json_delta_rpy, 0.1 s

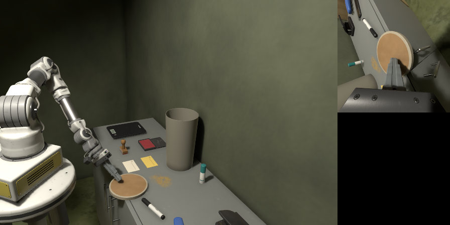R 288 -211 42, 1 -68 -74, -2 74 -68, 0. Camera -599 -723 783, 88 28 -38, 32 -95 3

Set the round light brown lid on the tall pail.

{"arm": {"position": {"x": 0.9, "y": 9.8, "z": -1.0}, "rotation": {"roll": -3.7, "pitch": 0.0, "yaw": 0.0}}}
